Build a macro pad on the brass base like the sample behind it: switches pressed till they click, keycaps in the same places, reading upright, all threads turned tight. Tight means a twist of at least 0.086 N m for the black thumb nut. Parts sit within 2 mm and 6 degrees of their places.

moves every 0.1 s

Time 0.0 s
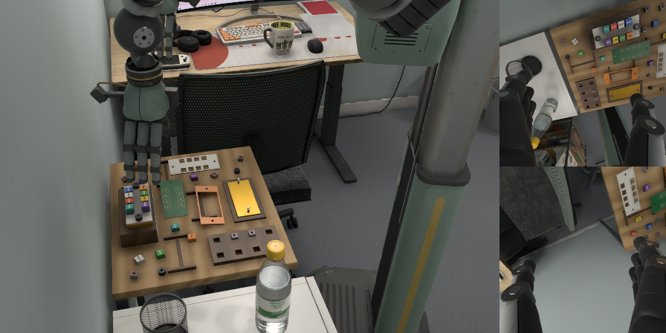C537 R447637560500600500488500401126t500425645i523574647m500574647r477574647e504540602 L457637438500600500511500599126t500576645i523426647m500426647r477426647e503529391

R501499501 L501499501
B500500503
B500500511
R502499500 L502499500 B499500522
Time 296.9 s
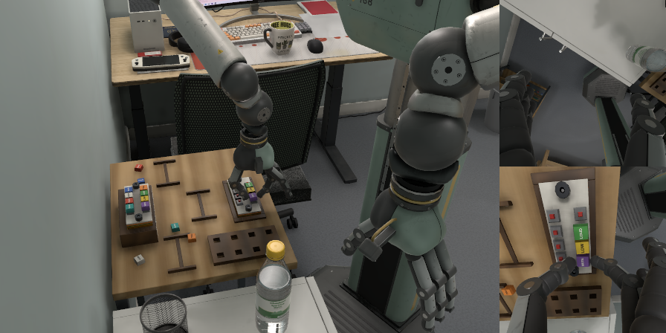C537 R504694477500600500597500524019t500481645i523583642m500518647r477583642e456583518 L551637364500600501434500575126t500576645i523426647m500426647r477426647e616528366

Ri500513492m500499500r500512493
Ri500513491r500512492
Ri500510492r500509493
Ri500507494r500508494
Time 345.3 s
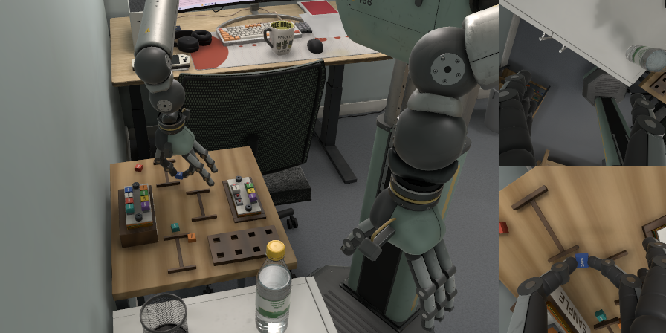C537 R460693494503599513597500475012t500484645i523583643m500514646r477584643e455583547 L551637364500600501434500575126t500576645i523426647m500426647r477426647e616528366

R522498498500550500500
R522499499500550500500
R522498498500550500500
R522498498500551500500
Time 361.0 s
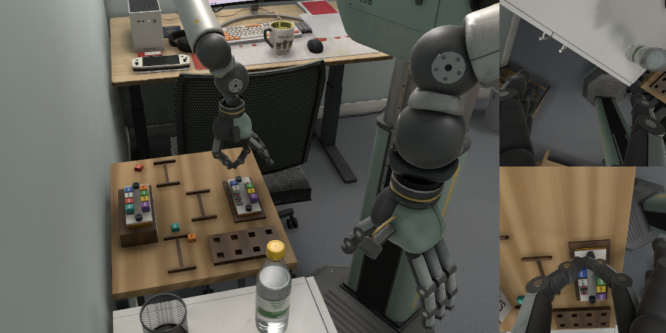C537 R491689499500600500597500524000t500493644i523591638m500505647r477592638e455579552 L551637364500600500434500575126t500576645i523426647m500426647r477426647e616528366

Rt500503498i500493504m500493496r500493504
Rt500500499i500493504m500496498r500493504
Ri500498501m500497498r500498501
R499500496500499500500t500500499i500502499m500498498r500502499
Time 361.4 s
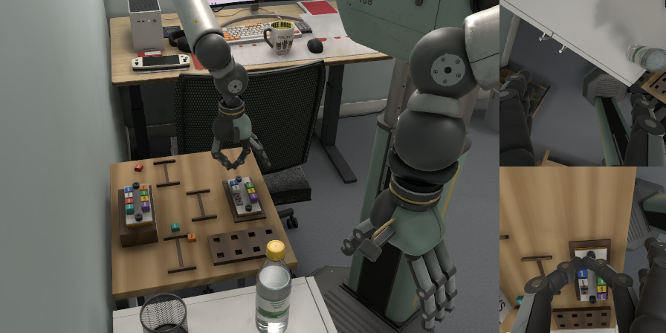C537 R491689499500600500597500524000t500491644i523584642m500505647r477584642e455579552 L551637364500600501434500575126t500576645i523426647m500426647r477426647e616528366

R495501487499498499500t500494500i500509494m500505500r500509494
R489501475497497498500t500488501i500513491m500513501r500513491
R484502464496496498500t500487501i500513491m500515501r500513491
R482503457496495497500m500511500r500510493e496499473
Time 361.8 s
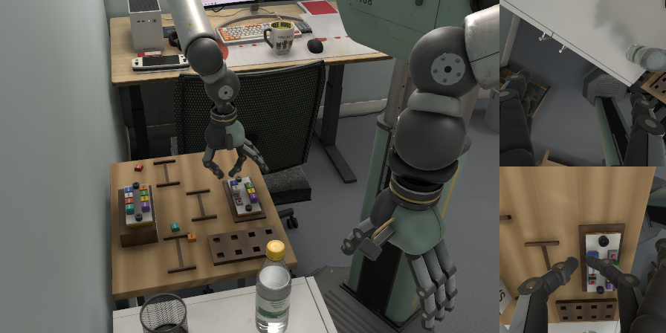C537 R487690489502600497596499528015t500483645i523596634m500515647r477596634e454579547 L551637364500600501434500575126t500576645i523426647m500426647r477426647e616528366

R481503456496495497500t500495500i500506496r500506495
R480503455496495497500i500504497
R481503455496495497500
R481502455496495497500t500501500i500501499m500499500r500503497
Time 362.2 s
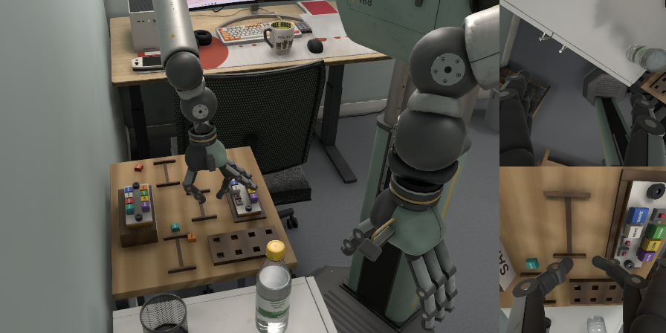C537 R479692469508599492593495535025t500478645i523602629m500520647r477600632e453580534 L551637364500600501434500575126t500576645i523426647m500426647r477426647e616528366

R481503456496495497500m500499500
R483503460496495497500
R487502468497496498500m500499500e503500473
R491500479498497499500i500502498e503500481
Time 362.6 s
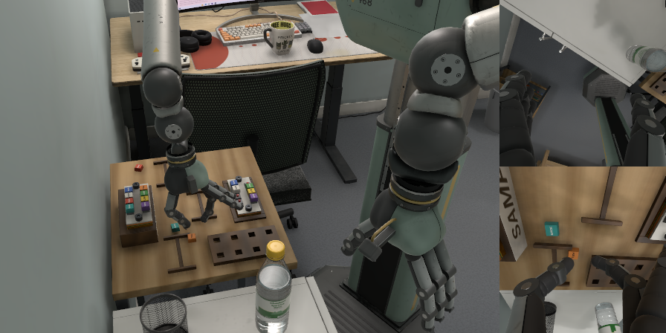C537 R471694451513598488590493542023t500479645i523601631m500519646r477600632e454581522 L551637364500600501434500575126t500576645i523426647m500426647r477426647e616529366

R496499492e502501491
Re501502498
R501499502
hold
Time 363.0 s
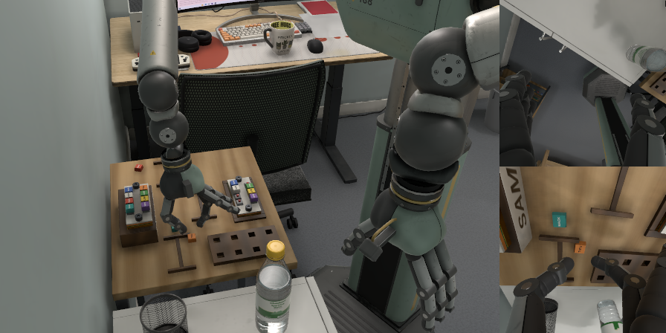C537 R470694449514598488590493544022t500479645i523601631m500519646r477600632e455581520 L551637364500600501434500575126t500576645i523426647m500426647r477426647e616528366

hold
R499507501500501500500
R499515501
R500516501499501500500
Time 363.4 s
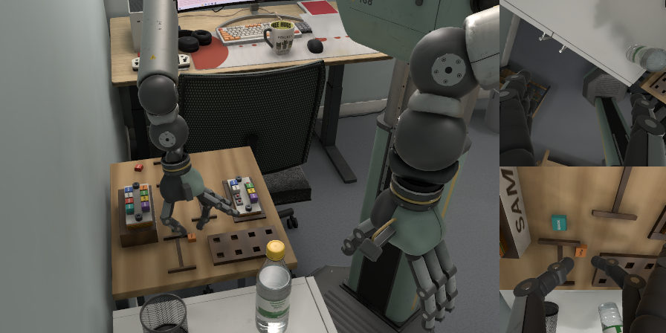C537 R470697449514598488590493543022t500479645i523601631m500519646r477600632e455583520 L551637364500600501434500575126t500576645i523426647m500426647r477426647e616528366

R500513501
R500509501
R501506501
hold
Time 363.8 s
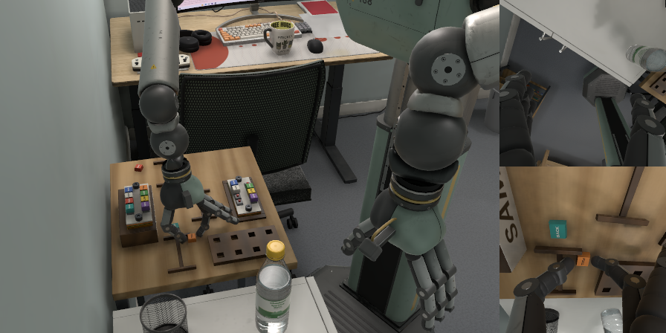C537 R470701449514598486590493542022t500480644i523601631m500519646r477600632e456586519 L551637364500600501434500575126t500576645i523426647m500426647r477426647e616528366

R501502501
hold
Rt500499501
Rt500500501i500502498m500499500r500503497
R503500502t500503501m500495500
R503499503t500503501
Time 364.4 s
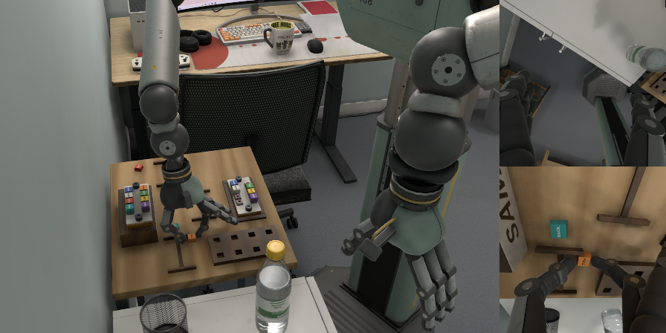C537 R470701449513598486591494542020t500481645i523601631m500518646r477600632e456586519 L551637364500600501434500575126t500576645i523426647m500426647r477426647e616528366

R503499502t500504500m500495500r500503497
Rt500505500m500495500
Rt500501500m500499500
Rt500503499i500501499m500494498r500502498
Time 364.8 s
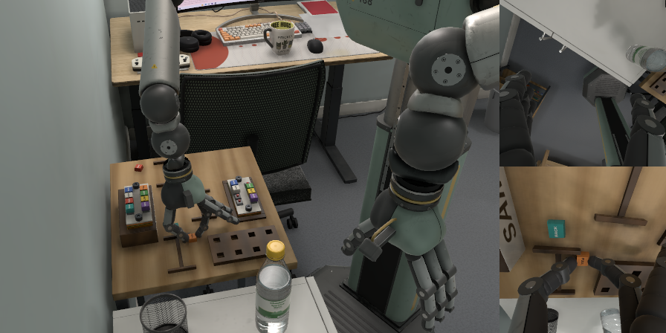C537 R470701449513598487590493542014t500483645i523600631m500515647r477599632e456586520 L551637364500600501434500575126t500576645i523426647m500426647r477426647e616528366

Rt500505498i500497502m500492496r500499501
Ri500495504r500496503
Rt500506498i500495504m500491497r500495504
Ri500497502m500492498r500495504
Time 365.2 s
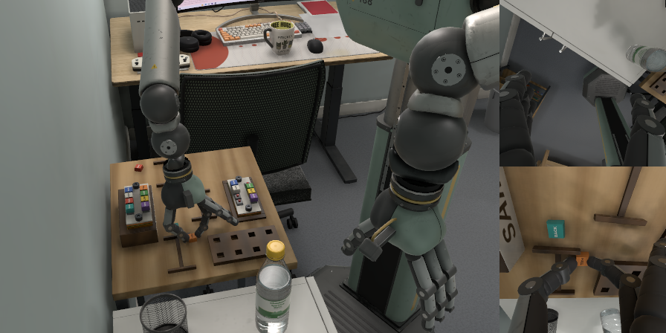C537 R470701449514598487590493542012t500484645i523593637m500513646r477596635e456586520 L551637364500600501434500575126t500576645i523426647m500426647r477426647e616528366

Rr500495504
Rt500506498m500492497r500497502
R500498501i500501499
R500490501
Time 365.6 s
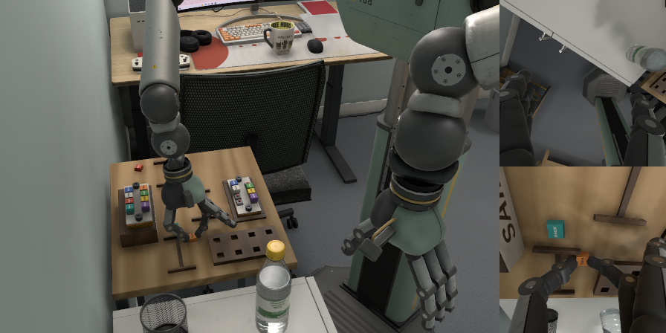C537 R470701449514598487590493542012t500484645i523588641m500513647r477590639e456586520 L551637364500600501434500575126t500576645i523426647m500426647r477426647e616528366

R501482502500499500500
R505479507500491500500
R510479514500480501500e495481503
R513481517500466501500e496478498
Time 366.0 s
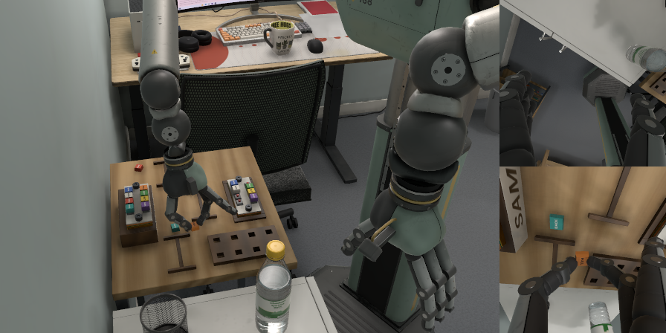C537 R472693452515598489583494555012t500484645i523587642m500513646r477588641e454580522 L551637364500600501434500575126t500576645i523426647m500426647r477426647e616528366

R514484519500456501500e498480494
R517486522500450500500e499480494
R519488525500449500500e499482492
R518490525499449500500e500483492
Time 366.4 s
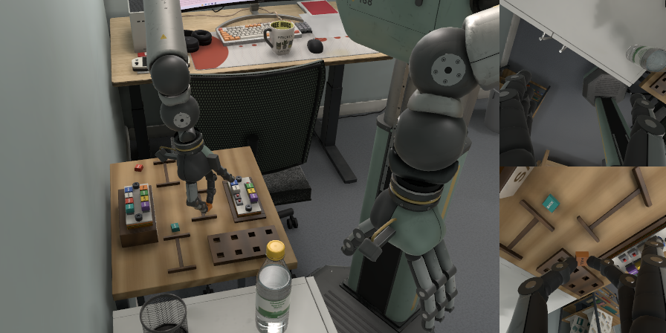C537 R479687461518598500527495596012t500484645i523587642m500513646r477588641e453571520 L551637364500600501434500575126t500576645i523426647m500426647r477426647e616529366

R517493524499450500500e501485489
R517496522499450500500e502489486
R518500523500449500500e502503492
R517500522500449499500e501512498
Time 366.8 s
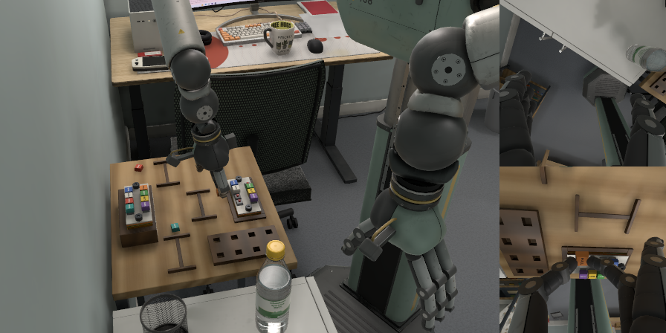C537 R486685471514598511454497589012t500484645i523586642m500513646r477588641e454567517 L551637364500600501434500575126t500576645i523426647m500426647r477426647e616528366

R517502523500449499500
R518504524500449499500e501508495
R519504526500449499500e501508496
R521507527500450498500e502506492
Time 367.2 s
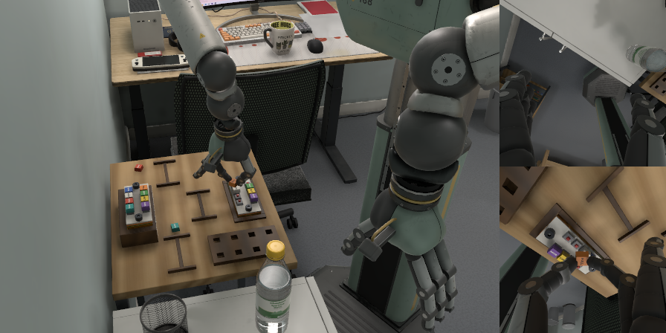C537 R494686482504598517405498531012t500484645i523586642m500513646r477588641e454571516 L551637364500600501434500575126t500576645i523426647m500426647r477426647e616528366

R520508526500451499500
R517508522500458499500
R512506517500468499500
R507503510500482500500
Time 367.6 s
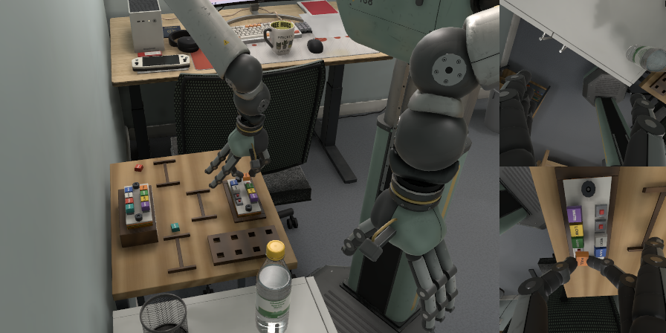C537 R500689491495598516405500470012t500484645i523586642m500513646r477588641e456573511 L551637364500600501434500575126t500576645i523426647m500426647r477426647e616528366

R502500504500494500500
hold
R500500501
hold
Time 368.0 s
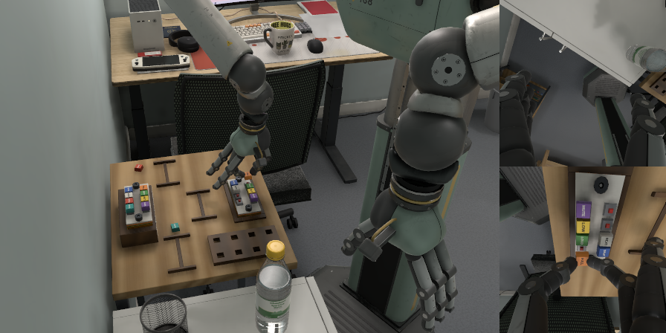C537 R501690492494598516407500464012t500484645i523586642m500513646r477588641e456574511 L551637364500600501434500575126t500576645i523426647m500426647r477426647e616528366

hold
R500505500500501500500
R500511500
R500511500
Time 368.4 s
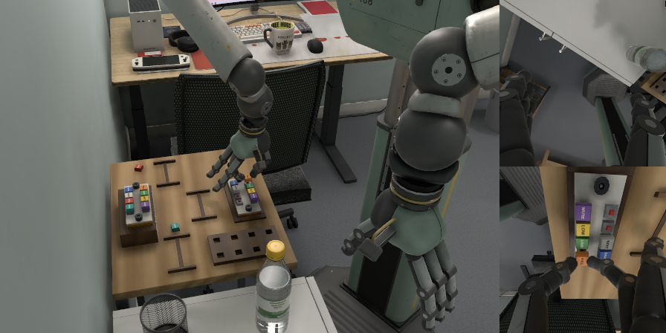C537 R501692492494598516406500465012t500484645i523586642m500513646r477588641e456575510 L551637364500600501434500575126t500576645i523426647m500426647r477426647e616528366

R500507500
hold
hold
hold
R500500501t500505499i500504498m500494498r500502498
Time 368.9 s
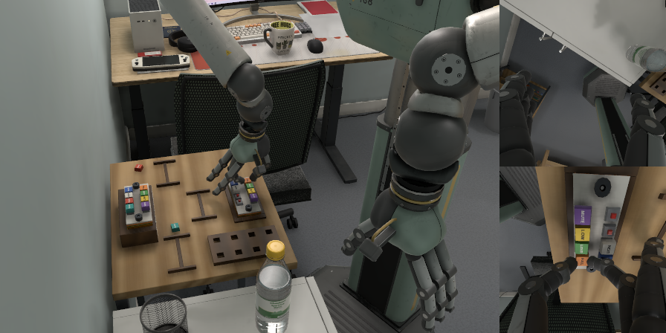C537 R501694491494598516406500465012t500484645i523586642m500513646r477588641e456577510 L551637364500600501434500575126t500576645i523426647m500426647r477426647e616528366

Rt500502499i500501499m500498499r500501499
Rt500499500i500499500m500501500r500501500
hold
Rt500499500i500500501m500501500
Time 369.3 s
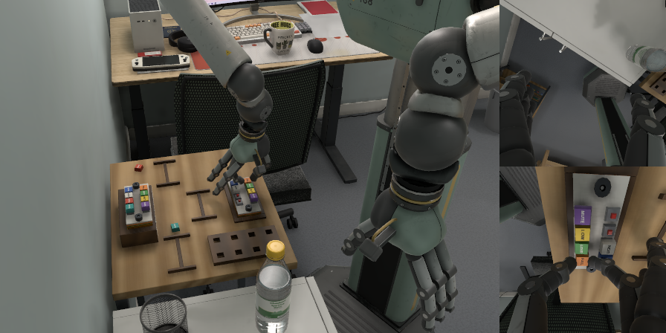C537 R501694491494598516406500465014t500483645i523586641m500515647r477587641e456577510 L551637364500600501434500575126t500576645i523426647m500426647r477426647e616528366

Rt500499500i500502499m500501500
Rt500498500m500503500
Rt500498500i500501500m500502500r500501499
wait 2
Rt500500499m500502500r500501500
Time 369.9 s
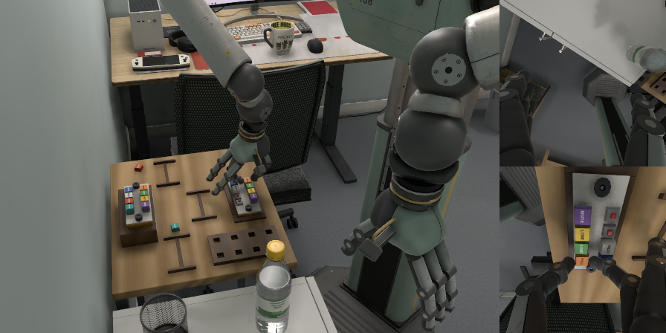C537 R501694491494598516406500465018t500480645i523588641m500516646r477589640e456577510 L551637364500600501434500575126t500576645i523426647m500426647r477426647e616528366

Rt500501500
hold
Rm500502501
Rm500503501
R500498501
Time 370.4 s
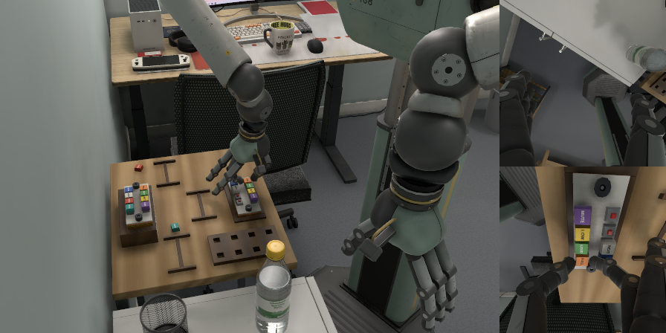C537 R501694491494598516406500465018t500481645i523588641m500516646r477589640e456577510 L551637364500600501434500575126t500576645i523426647m500426647r477426647e616528366

R500490501
R499483500500501500500
R491485493500504500500i500506496m500500499r500505496
R483491486500510500500i500508494m500499500r500508494
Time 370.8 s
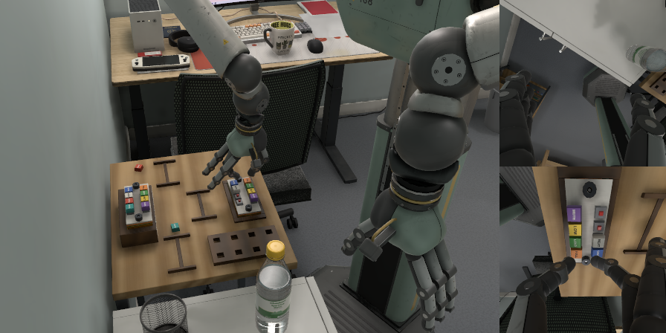C537 R498689489495598517405500469019t500481645i523590639m500518646r477591639e455573511 L551637364500600501434500575126t500576645i523426647m500426647r477426647e616528366

R484497488499526500500i500507495
R489499492498542501500i500505496r500509493
R493500495498550501500r500507494e495502522
R493501496497551501500i500504497
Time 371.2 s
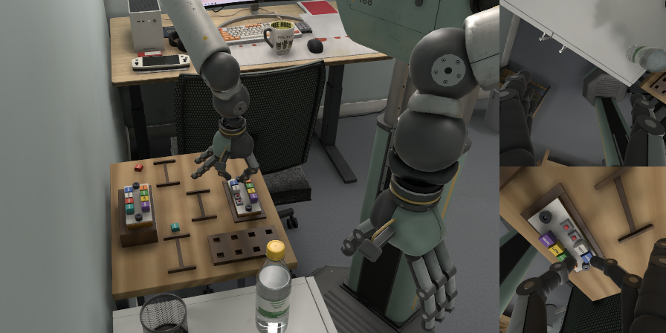C537 R493688485504599515405499531019t500481645i523594636m500518647r477601631e454572519 L551637364500600501434500575126t500576645i523426647m500426647r477426647e616528366

R491501494498550502500i500504497
R488501491499551502500r500503498
R486501489499551502500i500504496
R484502488499551502500i500504496r500502498
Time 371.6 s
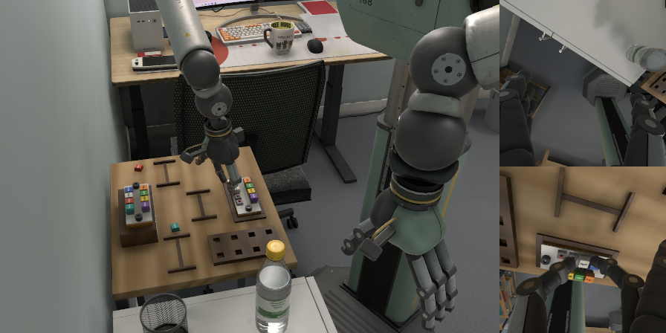C537 R488689481510599508453498588019t500481645i523598633m500518647r477602630e453575528 L551637364500600501434500575126t500576645i523426647m500426647r477426647e616528366

R484502488500551503500e500505511
R485502488500551503500i500507494e501506506
R485502488500551502500e501507506
R485502488501552502500i500504496
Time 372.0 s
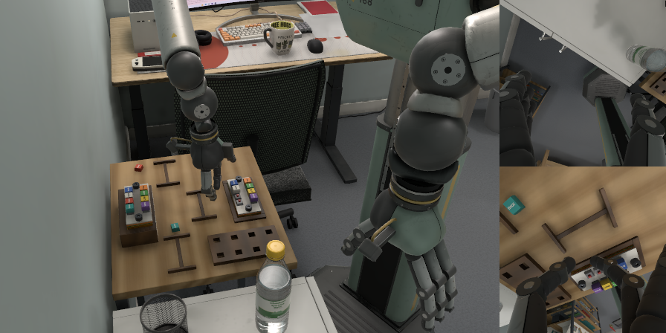C537 R481691475510599501529496596019t500481645i523602630m500518647r477603629e453578533 L551637364500600501434500575126t500576645i523426647m500426647r477426647e616528366

R485501488501551502500i500502498
R485501488501550501500
R485502488502551501500
R485502487502552501500e502508494
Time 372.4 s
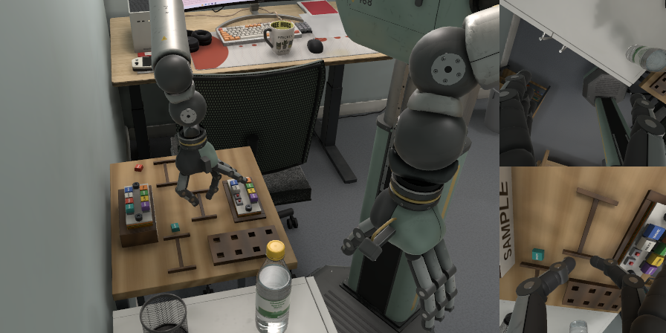C537 R474691469507600497587495549019t500481645i523603629m500518647r477603629e454582534 L551637364500600501434500575126t500576645i523426647m500426647r477426647e616528366

R485502487502551500500e502507493
R486502488502551500500e502508493
R486501488502551500500
R485501487501551499500
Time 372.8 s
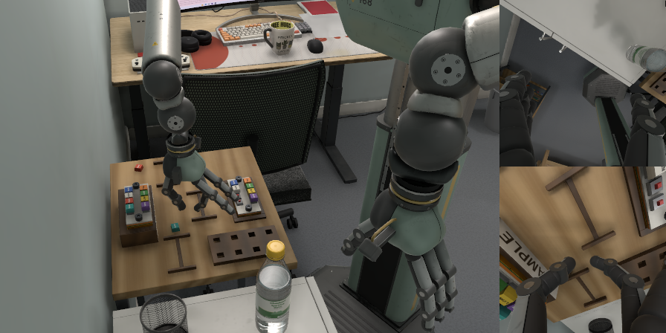C537 R467693463505600496596494474019t500481645i523603629m500518647r477603629e455586531 L551637364500600501434500575126t500576645i523426647m500426647r477426647e616528366

R485501488501551498500
R486502488501550498500
R488501490501542499500
R491501493500532499500
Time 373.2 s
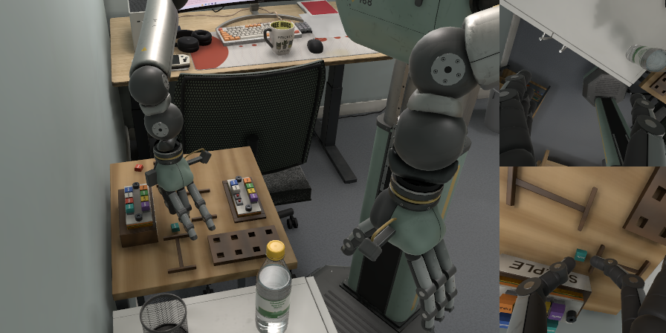C537 R461693458504600494559493419019t500481645i523603629m500518647r477603629e456590529 L551637364500600501434500575126t500576645i523426647m500426647r477426647e616528366

R495500496500518500500
hold
R500498500500501500500
Re499496497
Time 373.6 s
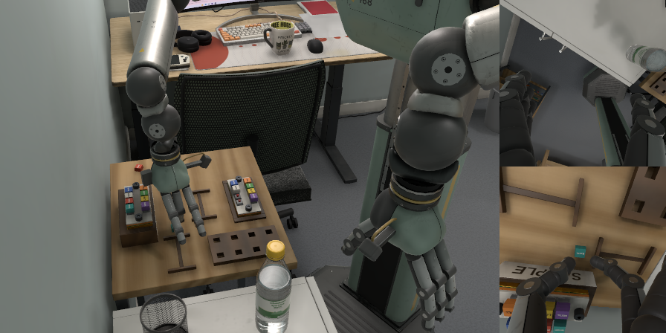C537 R460694457504600494549493413019t500481645i523603629m500518647r477603629e456591528 L551637364500600501434500575126t500576645i523426647m500426647r477426647e616528366

R501499501
hold
hold
hold
R499507501499499500500t500498500m500501500
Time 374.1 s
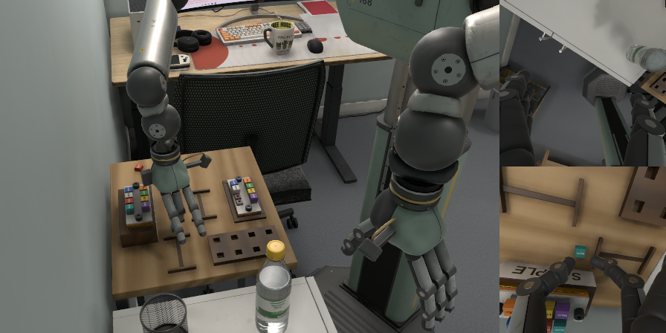C537 R460694457504600494549493413019t500481645i523603629m500518647r477603629e456590528 L551637364500600501434500575126t500576645i523426647m500426647r477426647e616528366

R498514501
R499516502500499501500
R500513501m500501500
R500509501
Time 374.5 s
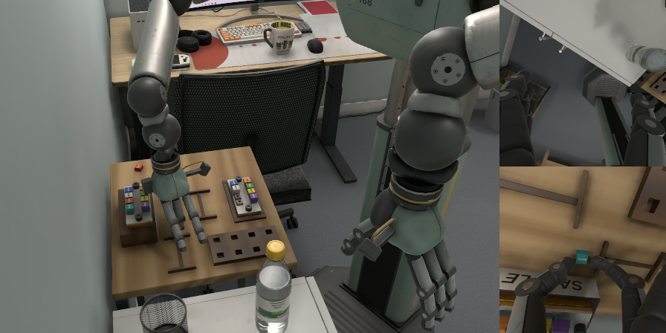C537 R459700457503600494551493414021t500479645i523603629m500518647r477603629e457594527 L551637364500600501434500575126t500576645i523426647m500426647r477426647e616528366

R501505501
R501502501
hold
hold
R501500500t500502500m500498500
